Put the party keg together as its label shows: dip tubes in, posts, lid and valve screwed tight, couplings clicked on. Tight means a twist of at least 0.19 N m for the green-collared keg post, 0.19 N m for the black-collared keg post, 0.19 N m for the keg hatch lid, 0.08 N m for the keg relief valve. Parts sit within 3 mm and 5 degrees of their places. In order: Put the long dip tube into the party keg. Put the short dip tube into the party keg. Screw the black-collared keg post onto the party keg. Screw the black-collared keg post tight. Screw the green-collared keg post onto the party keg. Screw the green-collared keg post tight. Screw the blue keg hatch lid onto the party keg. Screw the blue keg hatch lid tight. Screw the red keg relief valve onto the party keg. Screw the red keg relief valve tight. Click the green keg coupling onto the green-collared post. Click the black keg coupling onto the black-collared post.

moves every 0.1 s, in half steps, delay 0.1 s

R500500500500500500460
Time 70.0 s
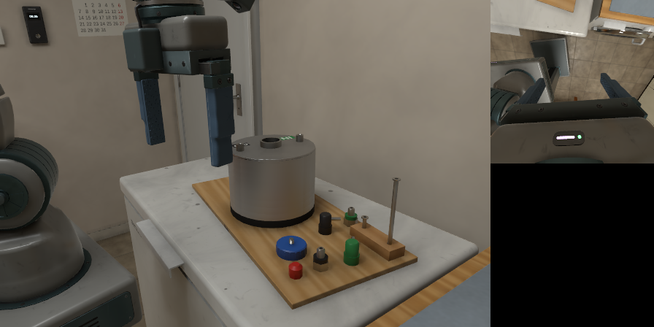C518 R484525341501600500570499429110e400449361

R507500507500502500460
R521498519500504500460
R541494540500510500460
R560492559500514500460
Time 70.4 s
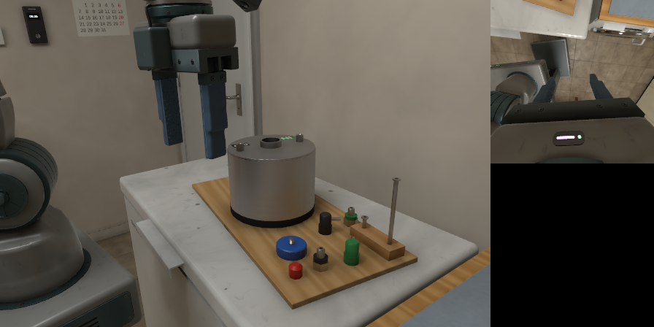C518 R489524346501600500567499426038e404448362

R572492570500516500500
R576492571500518500500
R576492573500518500500
R576492573500518500500
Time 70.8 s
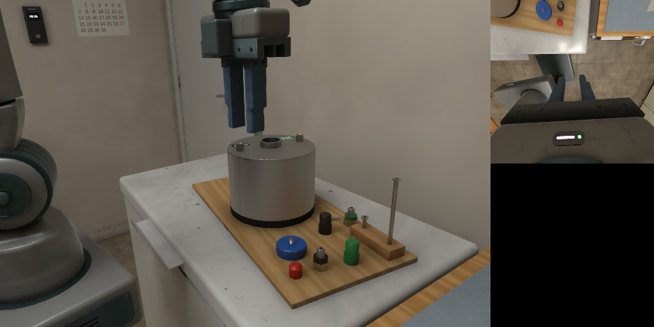C518 R505522361500600499557499418028e418448369

R576492573500518500500
R574490571502518500500
R574490571502518500500
R574492571500518500500
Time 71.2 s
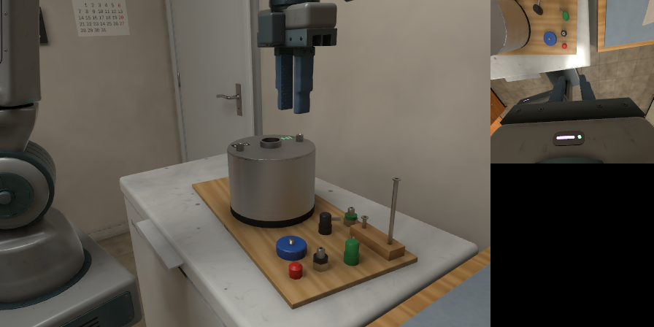C518 R521520377500600500546500411028e434450377

R571494568500516498500
R562494559500514498500
R543494544500510500500
R529496528500506500500
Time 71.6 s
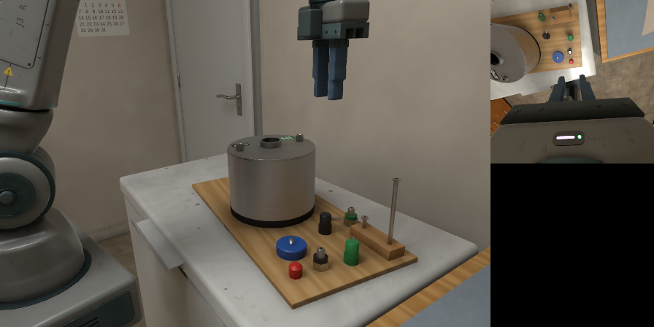C518 R534519389500600499536499407028e447455385

R514498514502504500500
R505498505
hold
hold
hold
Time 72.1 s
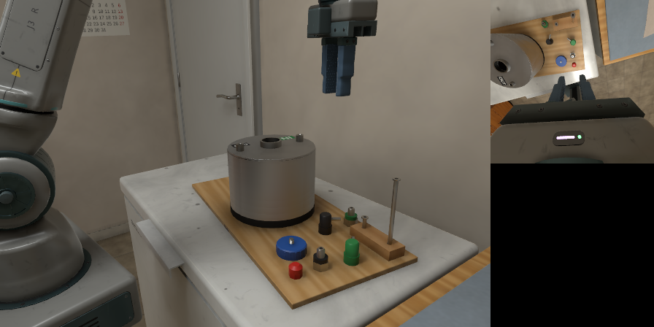C518 R536518391500600500534500406028e449456386

R502502500
R510510500500502500500
R523522504500506500500
R542542512500510500500
R557558515500514500500
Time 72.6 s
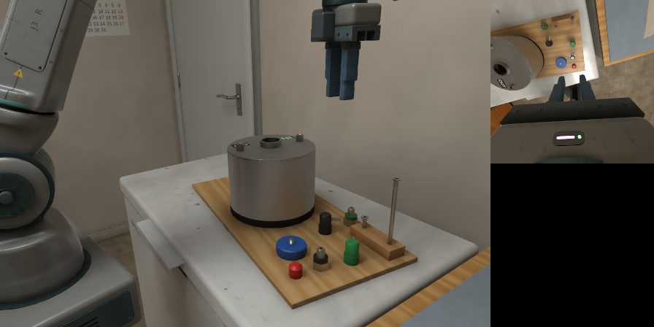C518 R539522392500600500532500405028e454458388

R567568516500516500500
R569568515500516498500
R568568518500516498500
R566566518500516500500
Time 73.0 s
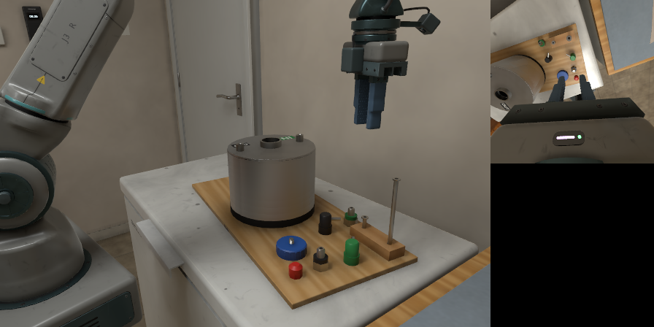C518 R552534395500600500522500402028e465466392

R557558515500514500500
R546548511500512498500
R531532507500508498500
R519518505500506500500
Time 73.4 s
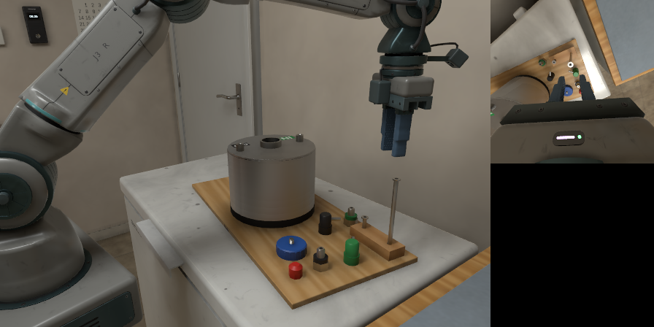C518 R565548399500600499511499401028e479479396

R509508503
R502502502500500498500
hold
hold
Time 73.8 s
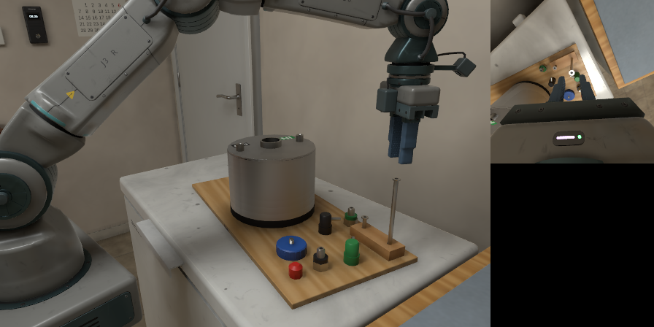C518 R567549399500600499509499400028e480480396

hold
R500518500
R498534500
R498540502
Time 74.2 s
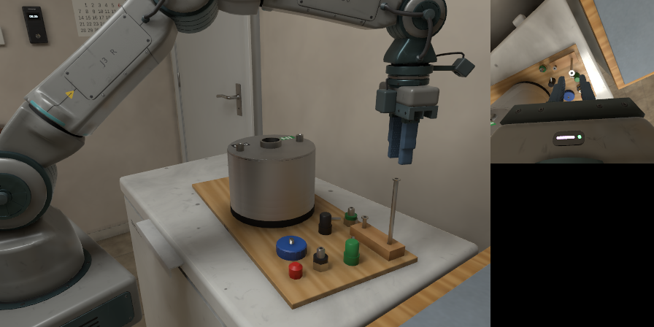C518 R567551399501600499509499400028e480480396

R498534500
R500528500
R500520500
R500510500
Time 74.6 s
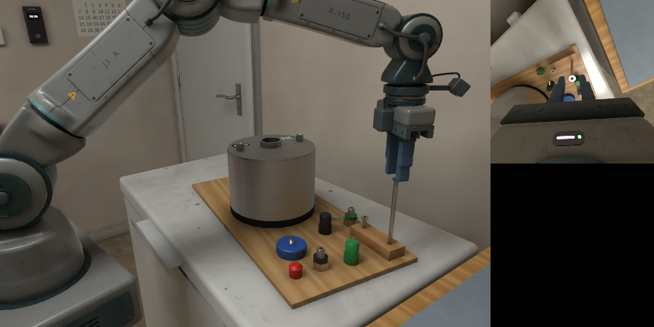C518 R567559400500600499509499400028e481481397

hold
R500500498
hold
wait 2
R500500500500500500472
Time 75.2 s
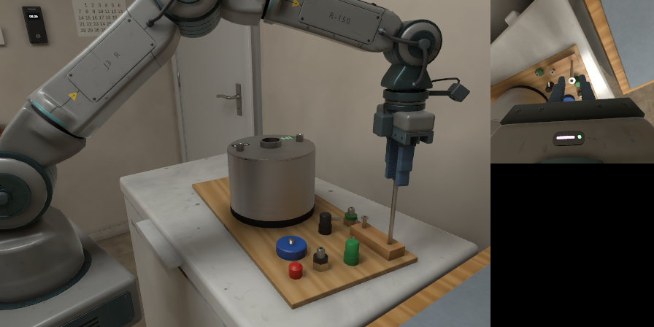C518 R567560399500600499509499400028e481481397

hold
hold
hold
R500492500
R500478502
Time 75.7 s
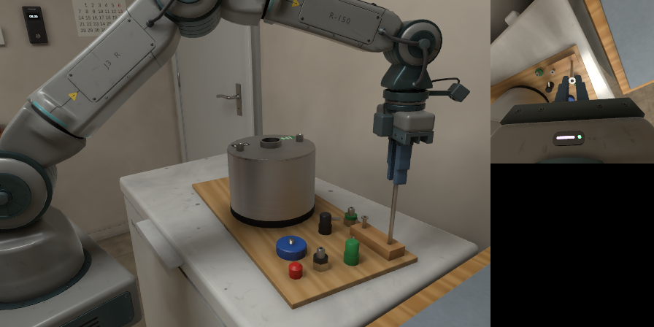C518 R567560399500600499509499400013e481481397

R500462500
R500450500
R496432503
R487412508
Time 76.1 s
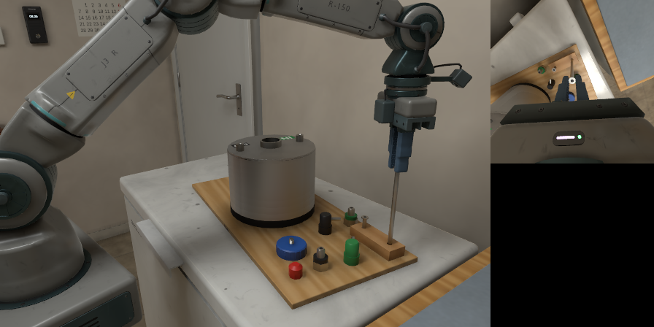C518 R567551399500600499509499400013e479479396

R473404518
R458410527
R445420537
R432430543
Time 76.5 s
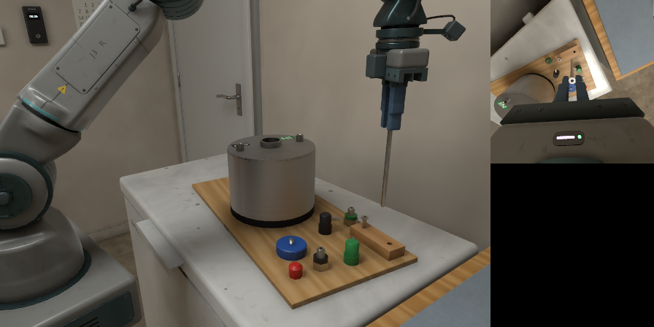C518 R560531404501600499509499400013e470471396

R427434548
R425438548
R427440548
R427440548
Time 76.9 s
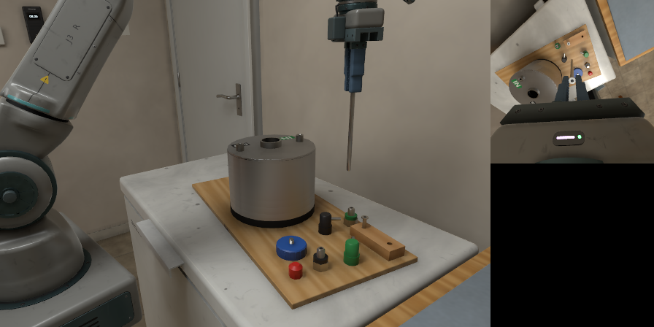C518 R544517414501600499509499400013e456462397

R427438548
R427438548
R423446549
R417460551
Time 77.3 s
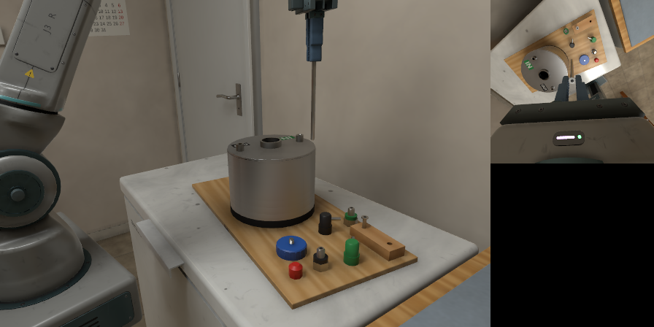C518 R528504424501600500509499400013e444456395

R414472556
R412480556
R412492556
R413508554
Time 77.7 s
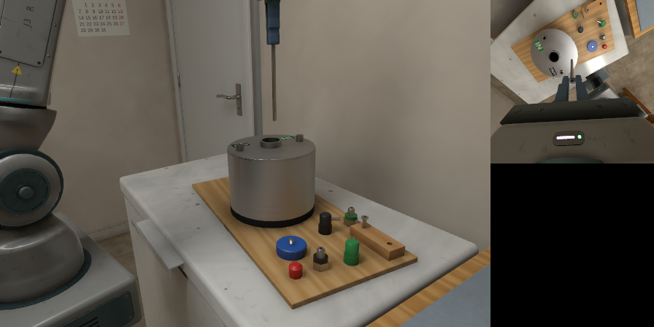C518 R512499435501600500509499400013e435453393

R426528546
R450552532
R474556516
R491542507
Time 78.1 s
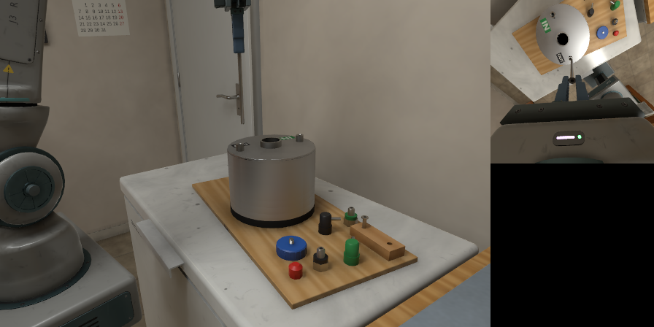C518 R496505445501600500509500400013e428451390

R498522502
R500510500
hold
hold
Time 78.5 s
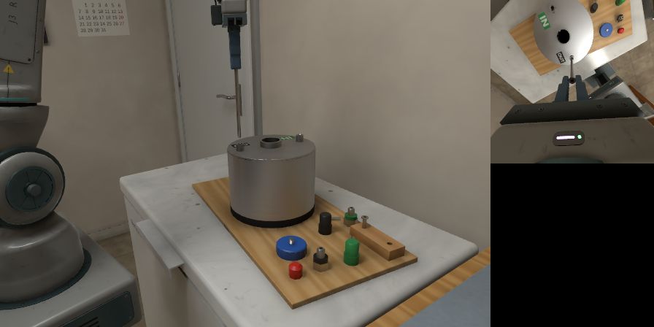C518 R495511446500600500509500400013e428451390

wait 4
R500502500
R502506500
R502510500
R502510500
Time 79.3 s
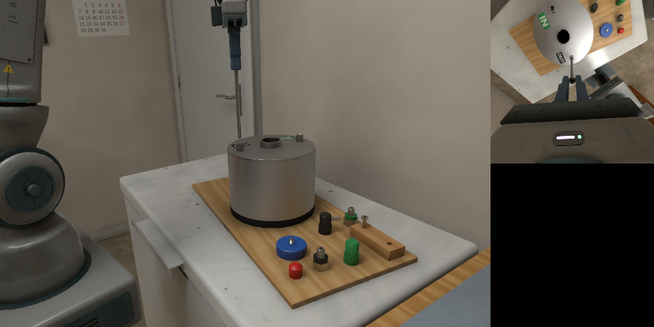C518 R495512446500600500509500400013e428451390

R500510500
R500512500
R500512500
R500510500
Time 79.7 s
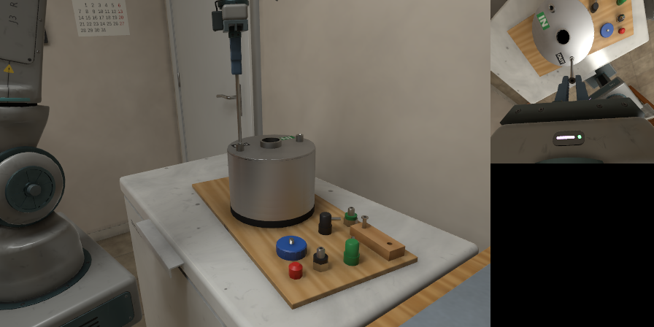C518 R496514446500600500509500400013e428451390

R500508500
hold
hold
hold
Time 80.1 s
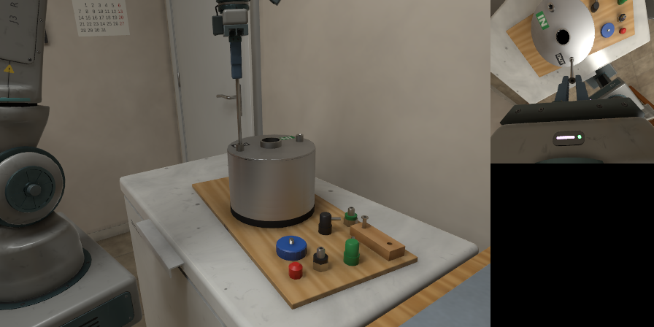C518 R496516446500600500509500400013e428451390

R500518500
R498540500
R498560500
R500572498
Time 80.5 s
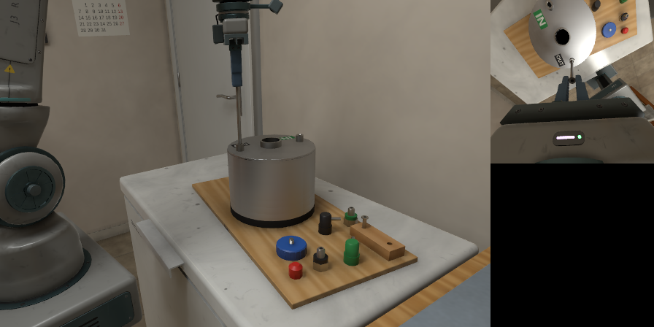C518 R495523446500600500509500400013e428451391

R500578498
R500580500e506506523
R498578500
R498574500
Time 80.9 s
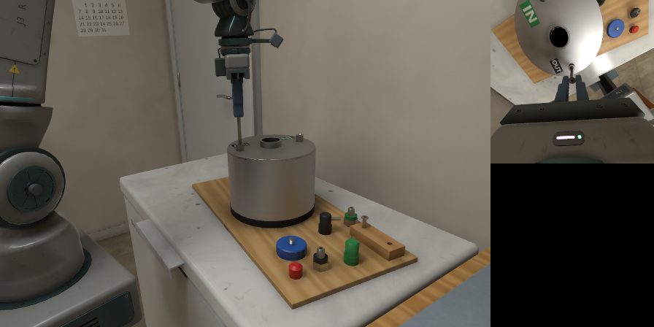C518 R495538446500600500509500400013e430452394

R500560500
R500544500
R500528500
R500518498
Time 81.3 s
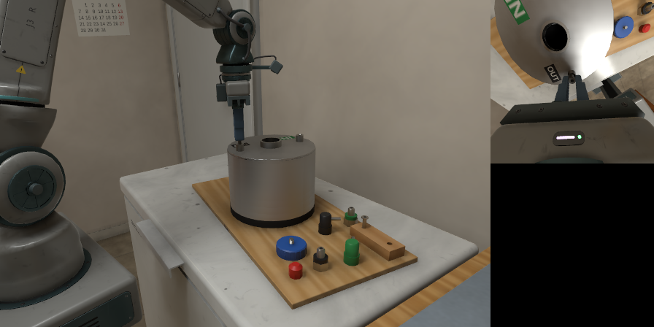C518 R495551446500600500509500400013e432453398

hold
R500502500
hold
hold
R500500500500500500515
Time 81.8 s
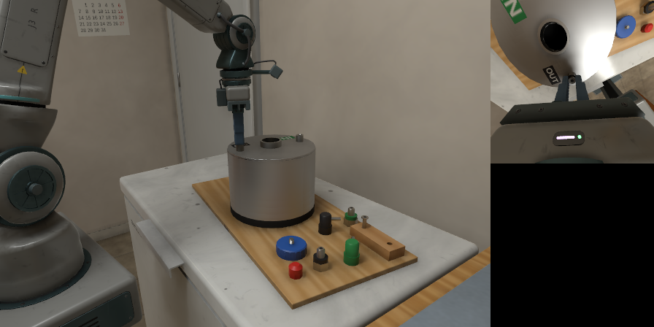C518 R495552446500600500509500400013e432454399

hold
hold
R500498500
hold
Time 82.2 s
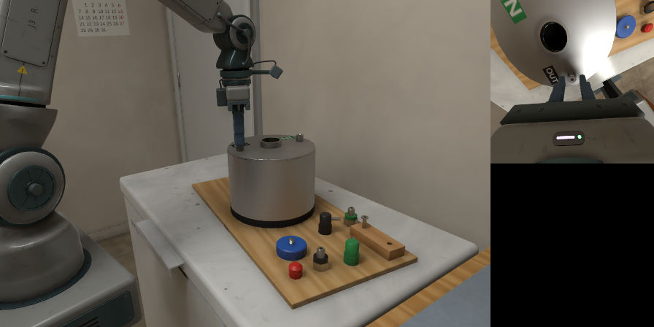C518 R495552446500600500509500400028e432454399

hold
R500492500
R500478500
R506454497
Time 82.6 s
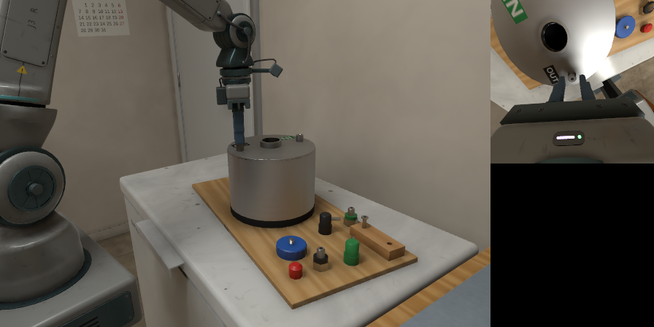C518 R495550446500600500509500400028e432453398

R513428494
R534426485500498500500
R562446470
R583476461500496502500
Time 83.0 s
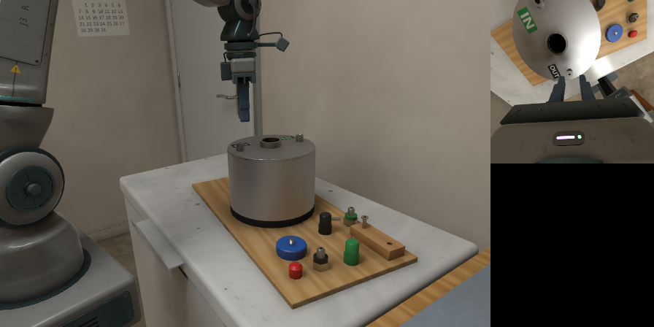C518 R500537443501600500510500401028e431452395

R592502457500496500500
R594516457500496500500
R594520457500496500500
R594522455500496500500
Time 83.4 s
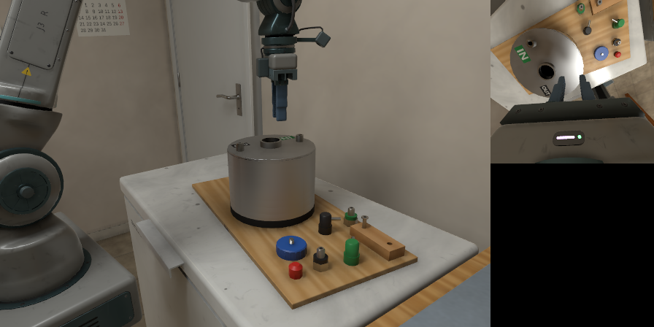C518 R520537434500600500513500401028e441456399

R592526455500496498500
R587536458500496498500
R581552463500496500500
R577562464500496500500
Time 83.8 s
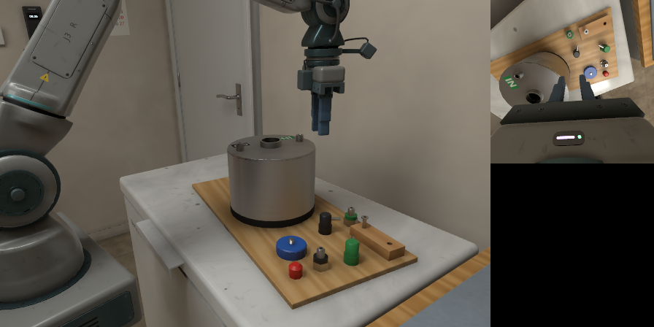C518 R541546424500600500516500401028e459466403

R573568464500496498500
R566572467
R556582473500498498500
R542584481500498500500
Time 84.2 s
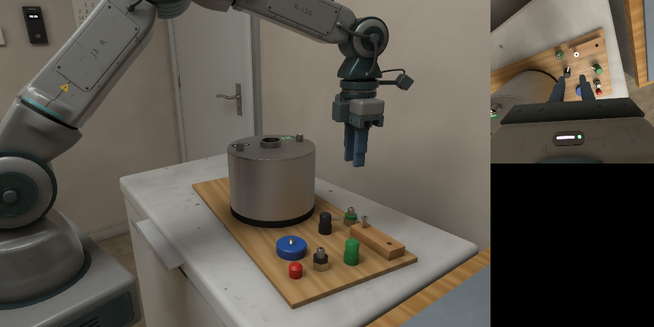C518 R556562417500600499519499402028e473477403

R526580488
R513564494
R504542497
R500522500
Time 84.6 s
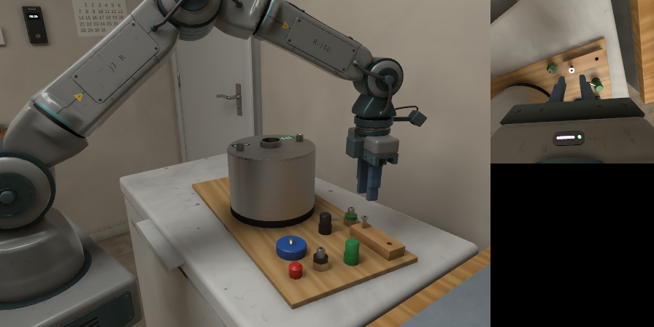C518 R560576415500600499519499402028e479483404

hold
hold
hold
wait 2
R500512500
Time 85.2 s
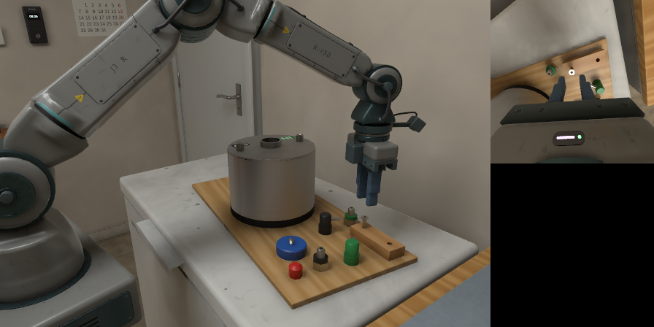C518 R560577415500600499519499402028e480484404

R500524500
R500534500
R500534502
R500528500
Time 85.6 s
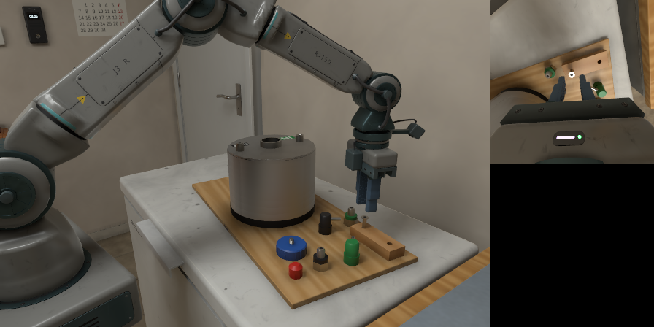C518 R560582415500600499519499402028e481486405

R500522500
R500516500
R498512500
R500506500
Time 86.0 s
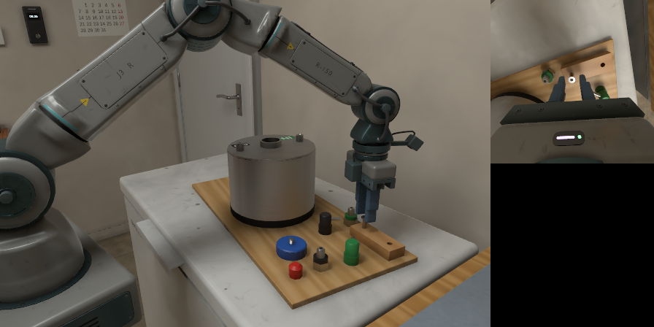C518 R560586415500600499519499402028e482487405

R500502500
hold
hold
R500500500500500500472
hold
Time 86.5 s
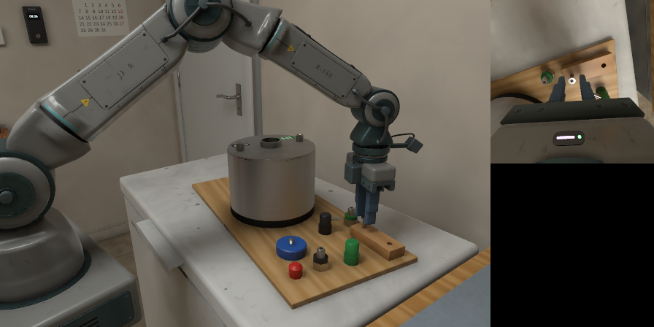C518 R560587415500600499519499402028e483488405

hold
hold
R500492500
R500478500
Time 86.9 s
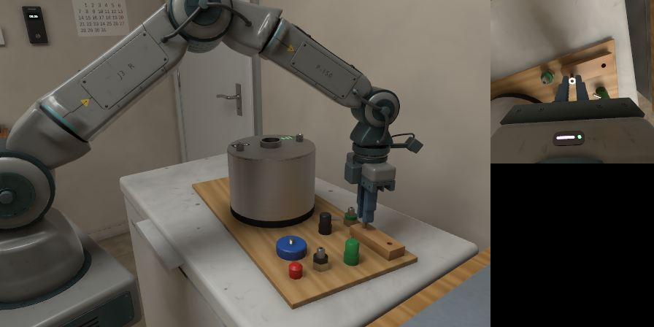C518 R560587415500600499519499402013e483488405

R500464500
R500452500
R499434504
R493416509
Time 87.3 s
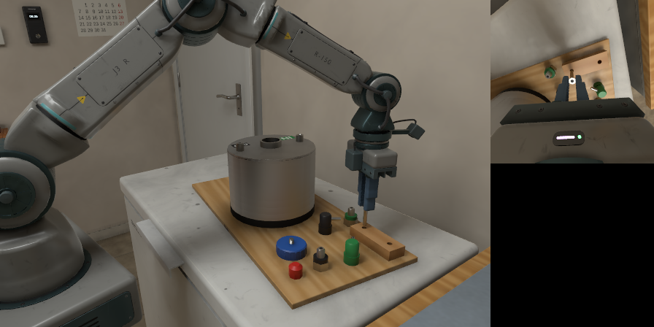C518 R560577416500600499519499402013e480483404

R487404520
R481404531e463468508
R474410543
R466418554
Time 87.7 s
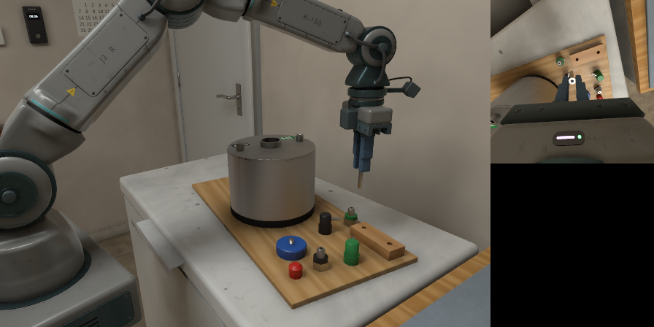C518 R556559421500600500519499402013e474478404

R463422559
R461426563
R461428563
R461426563
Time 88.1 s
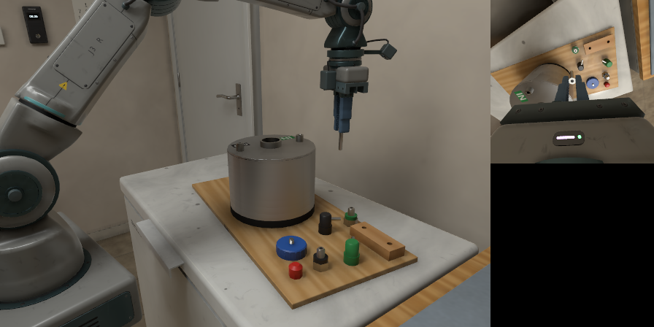C518 R548542433500600499519499402013e466472407

R458432565
R455442572
R453462576
R452486578500498500500
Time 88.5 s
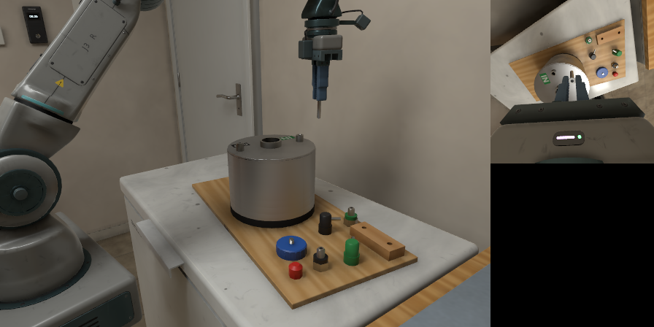C518 R539528448500600499519499402013e460470410

R459518563
R474548539
R488558516
R497544505
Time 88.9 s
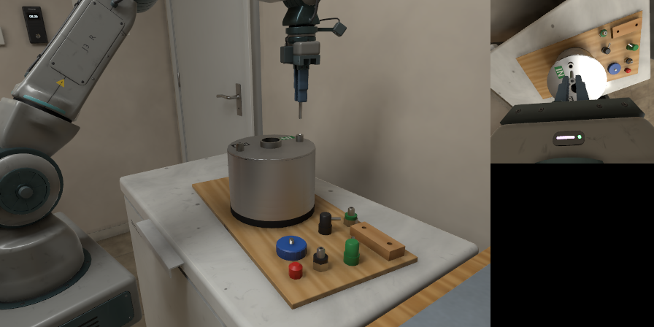C518 R532534460500600499520499402013e456470415

R500524500
hold
hold
hold
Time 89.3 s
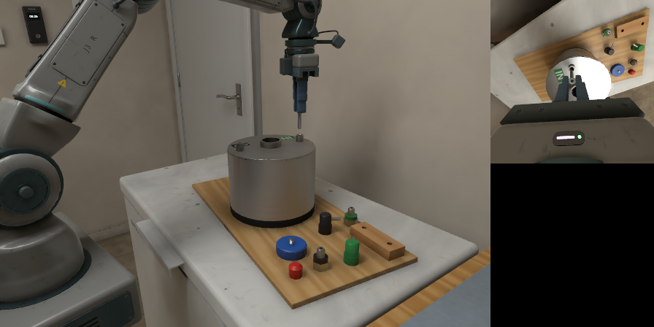C518 R532538460500600500520499402013e456471416

hold
R500500500
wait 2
R500502500
R500506500
R500508500
R500508500
R500508500
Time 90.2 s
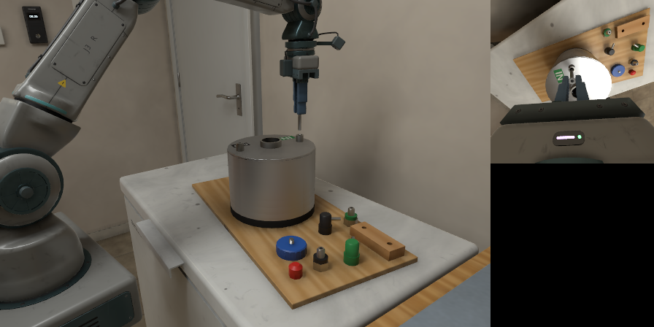C518 R532539460500600500520499402013e456471416

R500510498
R500510498
R500510500
R500510500
